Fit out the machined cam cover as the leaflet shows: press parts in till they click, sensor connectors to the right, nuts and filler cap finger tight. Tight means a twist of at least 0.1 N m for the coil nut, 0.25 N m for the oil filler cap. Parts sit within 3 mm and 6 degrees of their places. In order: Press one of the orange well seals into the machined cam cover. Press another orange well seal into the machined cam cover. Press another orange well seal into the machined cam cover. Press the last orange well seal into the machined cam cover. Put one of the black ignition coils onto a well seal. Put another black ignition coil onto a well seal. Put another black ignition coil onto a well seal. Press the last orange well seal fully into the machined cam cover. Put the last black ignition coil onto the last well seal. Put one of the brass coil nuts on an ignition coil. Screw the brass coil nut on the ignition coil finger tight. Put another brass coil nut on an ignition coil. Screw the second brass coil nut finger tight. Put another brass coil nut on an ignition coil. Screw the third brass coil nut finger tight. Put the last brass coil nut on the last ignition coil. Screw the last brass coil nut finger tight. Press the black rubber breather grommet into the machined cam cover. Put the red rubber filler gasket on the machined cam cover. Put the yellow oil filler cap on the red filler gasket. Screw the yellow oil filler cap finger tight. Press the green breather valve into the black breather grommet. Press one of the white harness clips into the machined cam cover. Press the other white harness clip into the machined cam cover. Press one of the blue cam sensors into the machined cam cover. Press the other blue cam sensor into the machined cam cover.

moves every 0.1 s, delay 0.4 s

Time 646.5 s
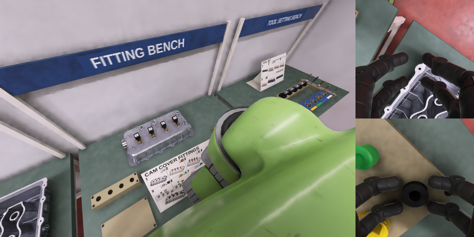C551 R608705324500600500473501404031t518477631i518523631m482523631r482477631e545627282 L378662179500600500452500412016t518516647i518484647m482484647r482517647e446619209 E462552

Rt500504500i500495500m500495500r500505500
Rt500503499i500495500m500495500r500505500
Rt500504500i500495500m500495500r500505500
Rt500504500i500500499m500495500r500500499
Rt500504500m500500499r500499500
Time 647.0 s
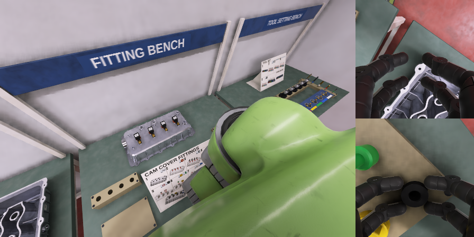C551 R608705324500600501473501404022t518480631i518518631m482518631r482482631e545627281 L378662179500600500452500412016t518516647i518484647m482484647r482517647e446619209 E462552

Rt500500499i500496498m500497498r500504498
Rt500501497i500492497m500494496r500508497
R500497500t500502497i500491497m500492496r500508496
R500493500t500502498i500494497m500494497r500507497
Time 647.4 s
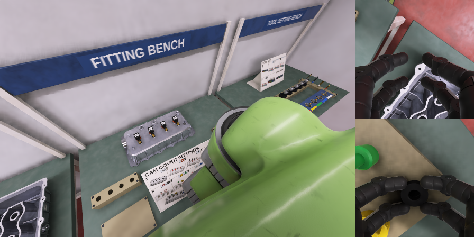C551 R608705324500600501473501404014t518485631i518515631m482513631r482485631e545627281 L378662179500600500452500412016t518516647i518484647m482484647r482517647e446619209 E462552

R500488500t500503499i500494498
R500485500i500493497m500494497r500508497
R500484499m500493497
R499485499i500492496r500509496
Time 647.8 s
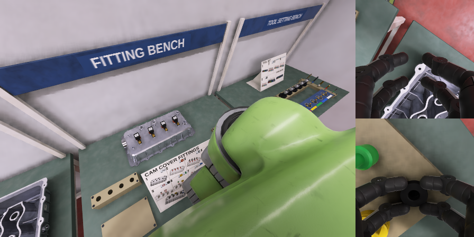C551 R608704324500600500473501404013t518485630i518514631m482513630r482486631e545627281 L378662179500600500452500412016t518516647i518484647m482484647r482517647e446619209 E462552

R499490500t500504498
R500496500m500493496
hold
hold
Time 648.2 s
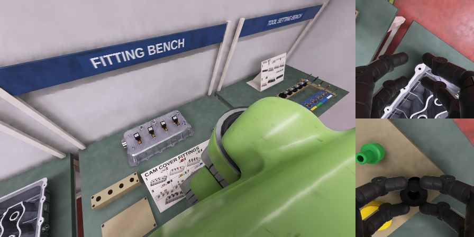C551 R608698324501600501473501404013t519485630i518514631m482513631r482485631e544625281 L378662179500600500452500412016t518516647i518484647m482484647r482517647e446619209 E462552

Rr500510495
hold
R495498503
R486495510500501500500
R475493519500503500500
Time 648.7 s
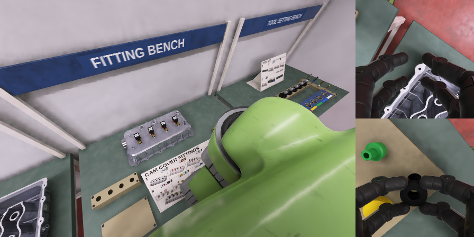C551 R608696324500600501473501404013t519485630i518514631m482513631r482486631e544624281 L378662179500600500452500412016t518516647i518484647m482484647r482517647e446619209 E462552

R465490527500504500500
R459489531500504500500
R457490532500505501500
R456491532500505501500
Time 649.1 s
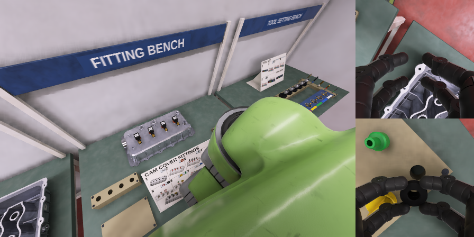C551 R604695327500600500472500404013t519485630i518514631m482513631r482486631e543624281 L378662179500600500452500412016t518516647i518484647m482484647r482517647e446619209 E462552

R456491531500505501500
R455491529501505501500
R453491527501504501500
R451492524500504501500
